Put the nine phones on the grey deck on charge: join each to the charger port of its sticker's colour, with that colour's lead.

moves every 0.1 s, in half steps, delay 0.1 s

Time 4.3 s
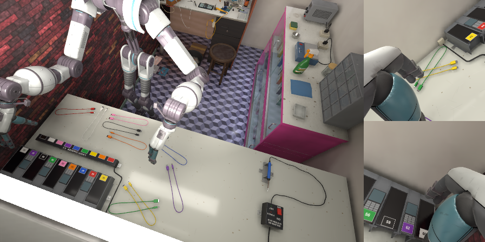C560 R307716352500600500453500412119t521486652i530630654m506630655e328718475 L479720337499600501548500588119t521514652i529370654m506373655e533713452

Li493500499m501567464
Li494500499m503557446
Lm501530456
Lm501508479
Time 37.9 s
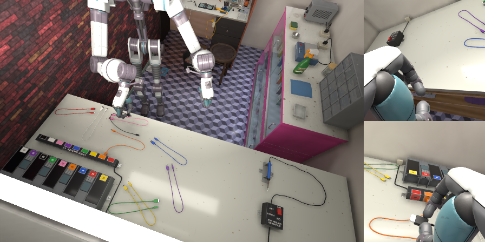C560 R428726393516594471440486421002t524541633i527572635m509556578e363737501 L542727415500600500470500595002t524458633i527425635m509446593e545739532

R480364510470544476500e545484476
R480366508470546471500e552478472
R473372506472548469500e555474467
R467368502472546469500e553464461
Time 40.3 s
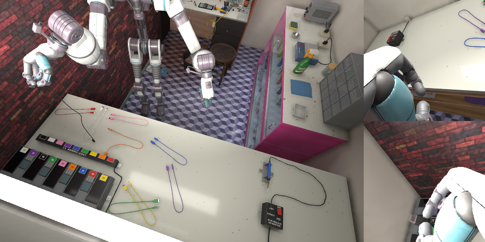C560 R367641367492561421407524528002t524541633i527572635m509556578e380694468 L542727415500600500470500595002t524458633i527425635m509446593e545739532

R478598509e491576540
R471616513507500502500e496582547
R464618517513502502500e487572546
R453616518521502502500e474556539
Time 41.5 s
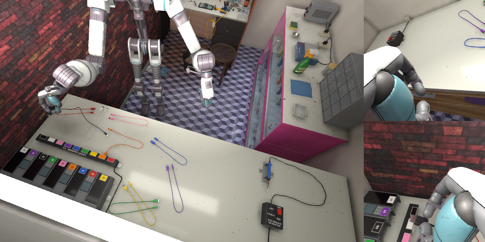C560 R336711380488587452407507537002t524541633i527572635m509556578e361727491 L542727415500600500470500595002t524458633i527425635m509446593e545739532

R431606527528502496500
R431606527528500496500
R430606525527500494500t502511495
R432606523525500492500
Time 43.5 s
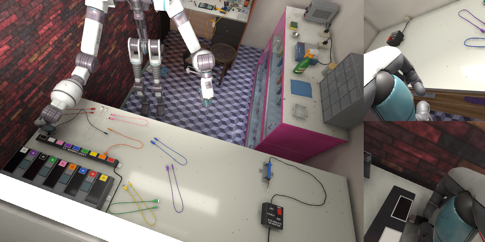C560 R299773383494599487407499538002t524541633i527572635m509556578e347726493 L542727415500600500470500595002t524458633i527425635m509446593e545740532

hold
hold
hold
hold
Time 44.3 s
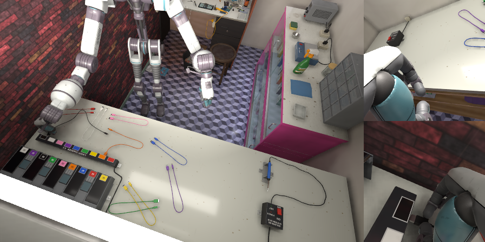C560 R299773382494599487407499538002t524541633i527572635m509556578e347725493 L542727415500600500470500595002t524458633i527425635m509446593e545740532

hold
R497502497
R499500496
R498498494
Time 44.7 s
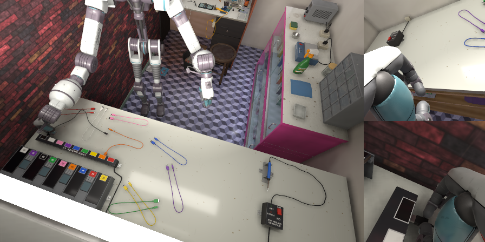C560 R298773382497599487407502537002t524541633i527572635m509556578e347724492 L542727415500600500470500595002t524458633i527425635m509446593e545740532

hold
hold
hold
hold
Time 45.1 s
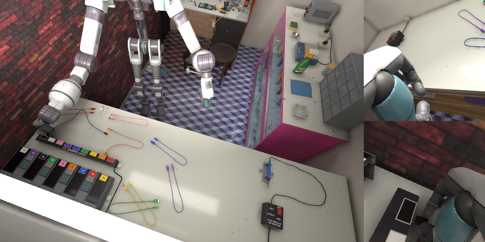C560 R298772381497599487407502538002t524541633i527572635m509556578e347724492 L542727415500600500470500595002t524458633i527425635m509446593e545740532

hold
hold
hold
hold
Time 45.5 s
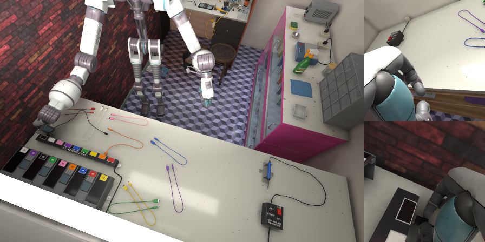C560 R298772381497599487407502538002t524541633i527572635m509556578e347724492 L542727415500600500470500595002t524458633i527425635m509446593e545740532

Rt503511495i502489493
Rt503516493i503485491m500499501
R499500496498500501500t504522489i504480486
R498500494t504523488
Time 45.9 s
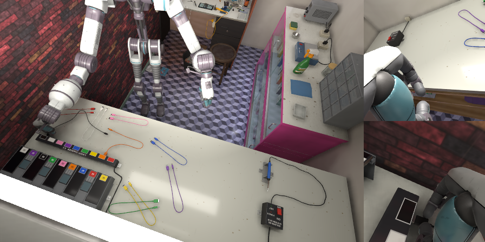C560 R298772381497599487407502537002t524541634i527572635m509556578e347724492 L542727415500600500470500595002t524458633i527425635m509446593e545740532

R498500492t505524487i505478486
R496500489
R496502487
R498502488
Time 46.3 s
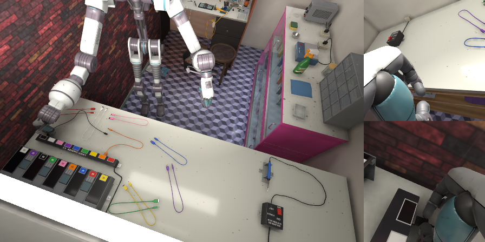C560 R298772381496599486407502538001t523541634i527572635m509555579e347723491 L542727415500600500470500595002t524458633i527425635m509446593e545740532

R500502492
hold
hold
hold
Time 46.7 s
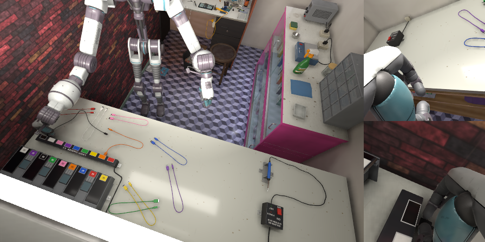C560 R298773379497599486407502538002t525541635i527570634m509555579e347722490 L542727415500600500470500595002t524458633i527425635m509446593e545740532

Rt504526484i504481488
hold
Rt504525485i504483490m500501499
R500500500t503523487i503484492
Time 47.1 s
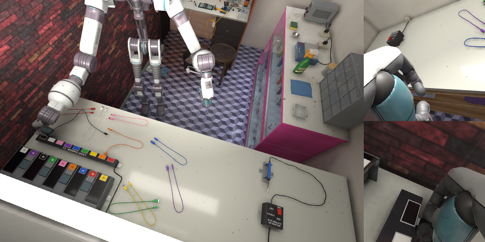C560 R298773379497599486407502538002t525540636i528569634m509555579e347722490 L542727415500600500470500595002t524458633i527425635m509446593e545740532

Rt502518490i502488494
R501500502t501507497i501495498m500499500
Rt500500499i500501500m500499501
R500500500t500499500
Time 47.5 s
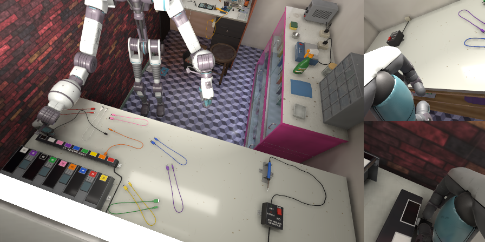C560 R298773379496599486407502537002t525540636i528569634m509556578e347722491 L542727415500600500470500595002t524458633i527425635m509446593e545740532

Ri500502500
Rt500498500
Rt499498499i499505501m500499506
Rt499500498m500498509
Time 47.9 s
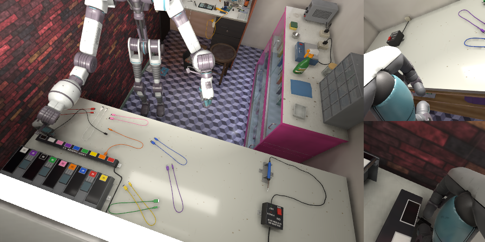C560 R298773379496599486407502537004t525539636i528571634m509555579e347722490 L542727415500600500470500595002t524458633i527425635m509446593e545740532

Rt499502498i499504501m500499509
Rm500500507
R501500502m500501504
R503502510504504499500m500500503
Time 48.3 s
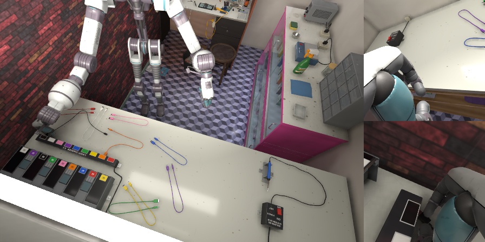C560 R298773380496599486407502537005t524539634i527576635m509553589e347722491 L542727415500600500470500595002t524458633i527425635m509446593e545740532

R508506520508508500500m500501502
R510512526
R511518528
R506514519
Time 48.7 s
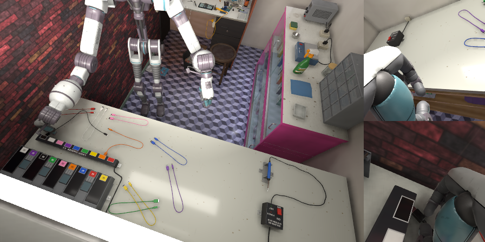C560 R299774383496599490409501541005t524540634i527576635m509554593e348724491 L542727415500600500470500595002t524458633i527425635m509446593e545739532

hold
hold
R498504501502500499500t500502500i500499501
Rt500505500i500496501
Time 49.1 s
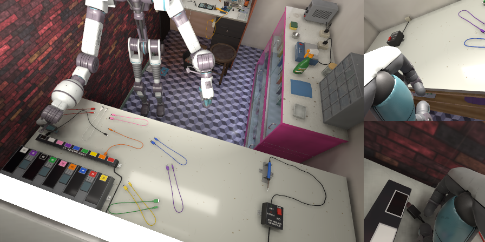C560 R300775386496599490409501541005t524540634i527576635m509555593e348726494 L542727415500600500470500595002t524458633i527425635m509446593e545739532

Ri500495500
R500498500t500504500i501494500
Rt500504500i501495500
Ri501495500
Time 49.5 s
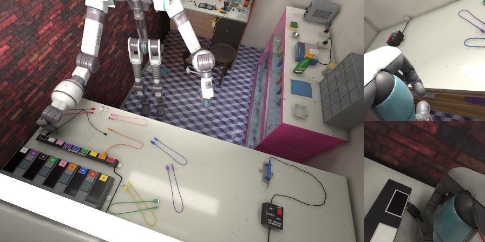C560 R300776386496599490409501541000t524545634i527571636m509555593e348726494 L542727415500600500470500595002t524458633i527425635m509446593e545740532

Rt500504500i500496500
R500494500t500504500
R500488500t500501499i500498499
R501492496t501505497i501494497m500500498
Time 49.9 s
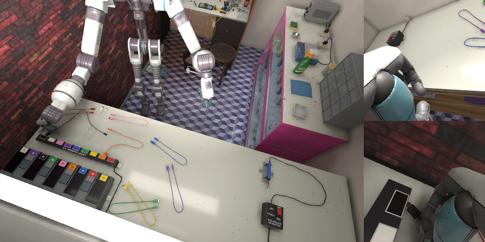C560 R300775386496599490409501541000t524549634i527566636m509555593e348726494 L542727415500600500470500595002t524458633i527425635m509446593e545740532

R500500492t501503498i501496498m500499496
R499502490t500502499
R496500489i500498499m500500496
R496500489t500501499m500500496
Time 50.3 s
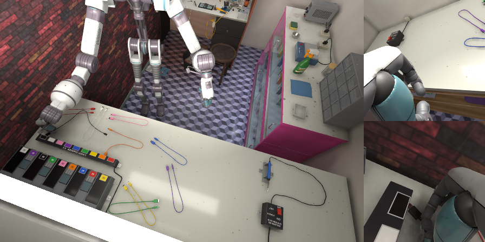C560 R300775384496599490409501541000t524549633i528565635m509554589e348725492 L542727415500600500470500595002t524458633i527425635m509446593e545740532

R497502490i500499499 L500500500
R497502490m500500498
R497500490
R498498494
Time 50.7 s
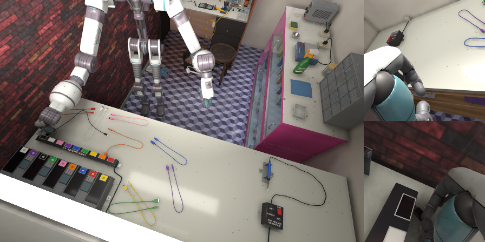C560 R299775382496599491409501541000t524548633i528565635m509554585e348722490 L542727415500600500470500595002t524458633i527425635m509446593e545740532

hold
hold
R500500500
hold
hold
R500500500
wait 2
Rt500500499i500500499m500500501
Rt500497500i500504500m500500503
Rt500494500i499509500m500500507
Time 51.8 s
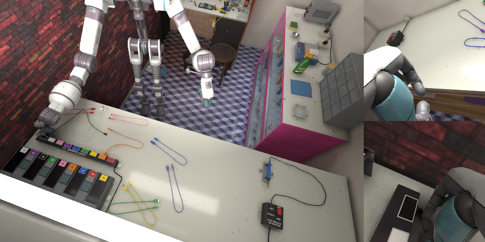C560 R299774381496599490409501541000t524548633i528565635m509554585e348721489 L542727415500600500470500595002t524458633i527425635m509446593e545740532

Rt500493501i499509501m500500507
hold
Rt500498500
R501490504
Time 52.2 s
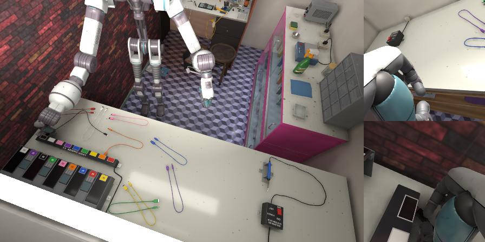C560 R299774381496599490409501541002t524542633i527575636m509554593e348721489 L542727415500600500470500595002t524458633i527425635m509446593e545740532

R504474513
R509460522
R512458534
R514464538
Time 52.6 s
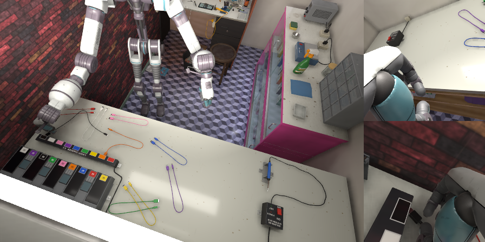C560 R300769384496599490409501541003t524541633i527575636m509554593e348724492 L542727415500600500470500595002t524458633i527425635m509446593e545740532

R510476533
R508486519
R504496507
hold
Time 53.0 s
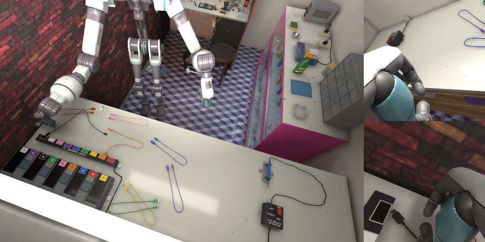C560 R302763391496599490409501541003t524541633i527575636m509554593e347729497 L542727415500600500470500595002t524458633i527425635m509446593e545740532

R500500500
hold
hold
R500480500e491494499
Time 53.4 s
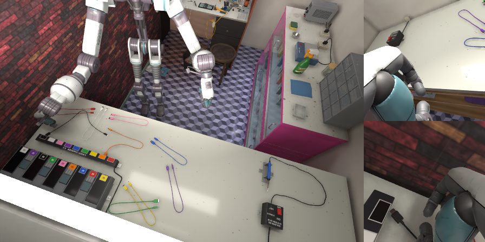C560 R302763391496599490409501541003t524541633i527575636m509554593e347729497 L542727415500600500470500595002t524458633i527425635m509446593e545740532

R500460500e488490495
R500444500
R501444502
R500450500
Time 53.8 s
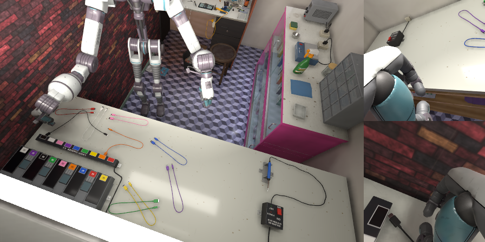C560 R302756391496599490409501541003t524541633i527575636m509554593e346728496 L542727415500600500470500595002t524458633i527425635m509446593e545739532

R499462498
R498482499
hold
hold
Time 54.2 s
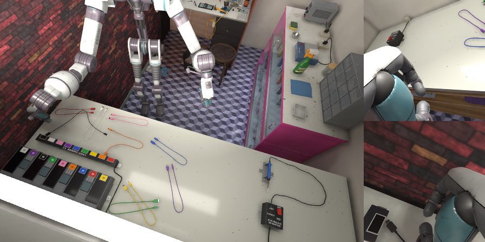C560 R302748391496599490409501541003t524541633i527575636m509554593e345726495 L542727415500600500470500595002t524458633i527425635m509446593e545739532

hold
B501500500
B509497500
B524492499
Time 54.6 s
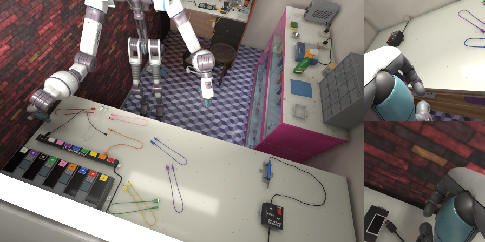C560 R302748391496599490409501541003t524541633i527575636m509554593e345726494 L542727415500600500470500595002t524458633i527425635m509446593e545739532

B538488499
B544486498
R496514489 B542487498
B531490499
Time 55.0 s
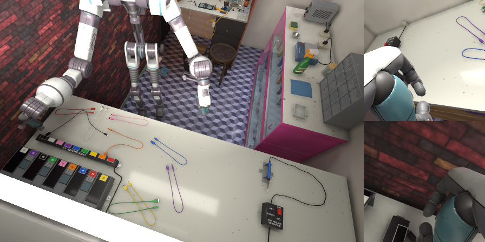C560 R295749375496599491409501541003t524541633i527575636m509554593e339726481 L535728398500600500471500596002t524458633i527425635m509446593e539740518

B514496500
hold
hold
hold
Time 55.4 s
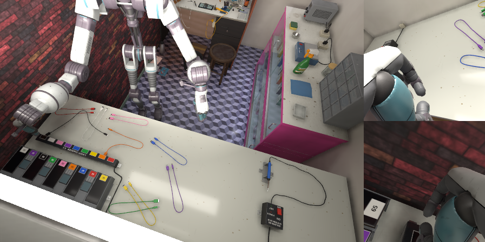C560 R293748370496599491409501541003t524541633i527575636m509554593e336726473 L533727393500600500471500596002t524458633i527425635m509446593e536739509

hold
hold
hold
hold
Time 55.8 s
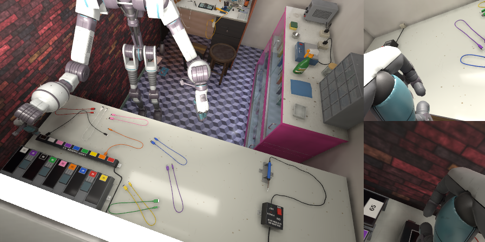C560 R293749370496599491409501541003t524541633i527575636m509554593e337726474 L533728392500600500471500596002t524458633i527425635m509446593e537740510

hold
hold
R505512517500510500500t501499500
R511526534500522500500t500496500i499504499e536524510
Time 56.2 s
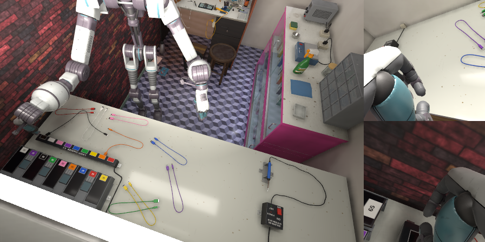C560 R293748371496599490409501542003t524541633i527575636m509554593e337726474 L534727393500600500471500596002t524458633i527425635m509446593e537739510

R515542550500538500500t500496500e590528500 L500500500
R521550554500552500500e621516484
R522558550501552502500i500501500e607504482
R519564540503546503500e575496485
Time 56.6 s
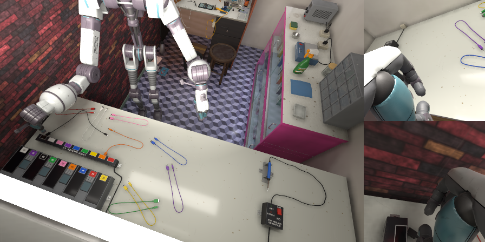C560 R296757381495599491426502567009t524537633i526579635m509554593e352731474 L533727393500600500471500596002t524458633i527425635m509446593e537739510

R511556528502532501500e549494489
R503542518502518501500e530496495
R501524510
hold
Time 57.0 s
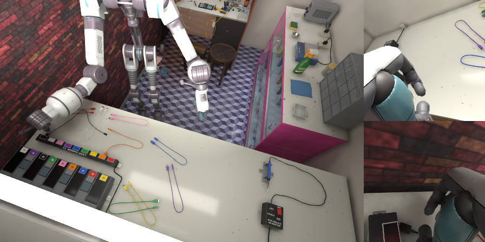C560 R298768387492599493441501581009t524537633i526579635m509554593e364730472 L533727393500600500471500596002t524458633i527425635m509446593e537739510

hold
hold
hold
hold
hold
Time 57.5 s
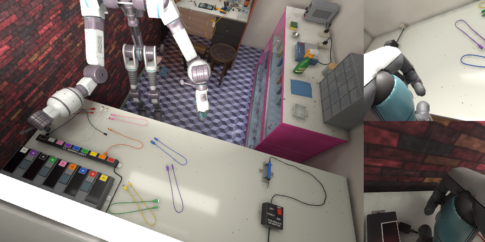C560 R298768387492599494441500581009t524537633i526579635m509554593e365730472 L533727393500600500471500596002t524458633i527425635m509446593e537739510

hold
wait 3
R495514489t500501500i500499500
R490528480500498500500
R487534479
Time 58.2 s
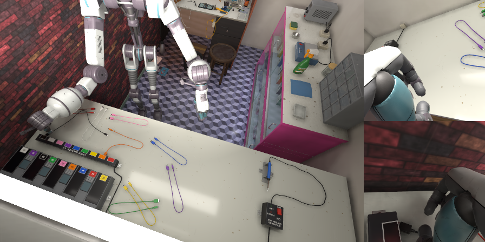C560 R298769386492599494441500581009t524537633i526579635m509554593e364730471 L533727393500600500471500596002t524458633i527425635m509446593e537739510

R489536485
R493530492
R497522497498500501500t503498501
R492512502
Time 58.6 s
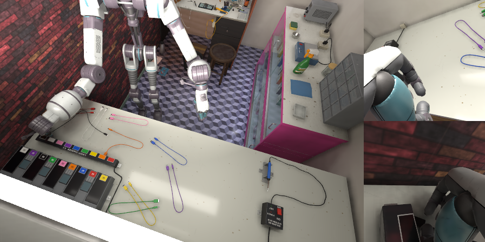C560 R296776383492599493440501580006t521540632i526578635m509554593e362728470 L533727393500600500471500596002t524458633i527425635m509446593e536739510

R488508508t504498501
R486504509t504498501
R488504510
Rt503499501
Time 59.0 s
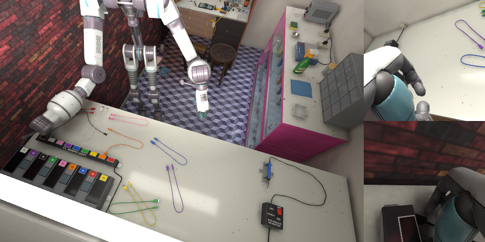C560 R294778384492599493439501579008t523538633i526578635m509554593e362730471 L533727393500600500471500596002t524458633i527425635m509446593e537739510

R498504501
R501506498
hold
hold
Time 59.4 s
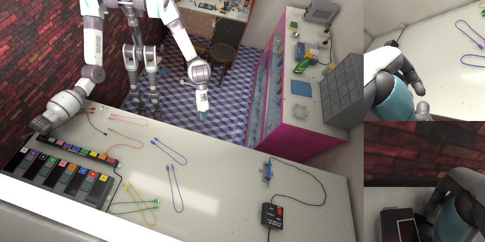C560 R294778385492599493440501580008t525538633i526578635m509554593e361730472 L534727393500600500471500596002t524458633i527425635m509446593e537739510

Rt501499501i500500501
R499506498t500501501i500499501
Rt499504500i500496500
Ri500495500
Rt499504500i500495500
Rt500499500i500499500
Rt500502499i500497499m500500498
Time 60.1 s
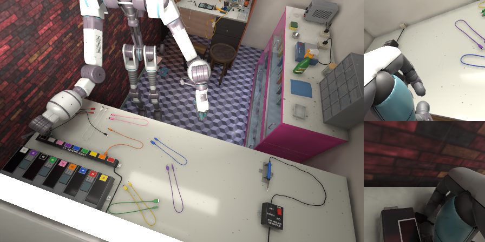C560 R294778385492599493440501580003t524541633i527575635m509554593e361729471 L533727393500600500471500596002t524458633i527425635m509446593e536739510

Rt501506497i501494497m500499496
Rt501510496i502491496
Rm500500496
R500502500t501510496i502490496m500500496
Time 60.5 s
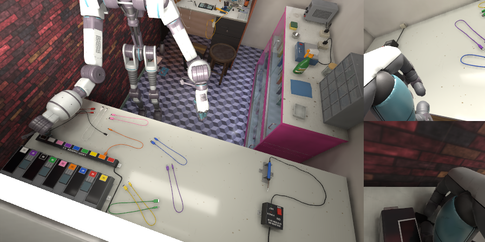C560 R294778385492599493440501580001t524542632i527573634m509553589e361729471 L533727393500600500471500596002t524458633i527425635m509446593e537739510

R500500500m500500496
R500496500m500500496
R500488500t501509497i501491496m500500496
R500468500t501505498i500494497m500500496
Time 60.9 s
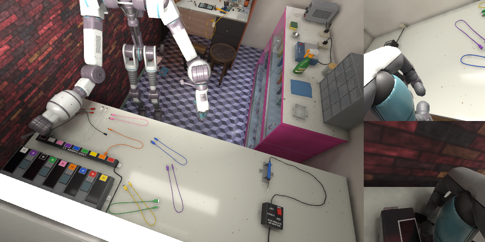C560 R294778385492599493440501580000t524542632i527573635m509554584e361729471 L533727393500600500471500596002t524458633i527425635m509446593e537739510

R502454501t501504499i500496498m500500496
R502468501m500501497
hold
R498502501t501505498i501495498m500502499
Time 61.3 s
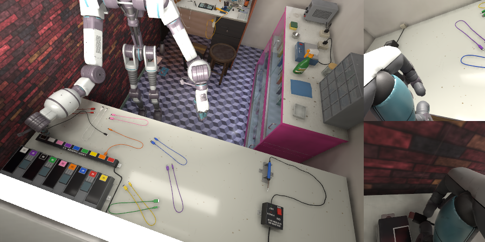C560 R294770385492599493440501580001t524542633i527573635m509554580e362729471 L533727393500600500471500596002t524458633i527425635m509446593e537739510

Rt501506498i501494498
hold
hold
hold
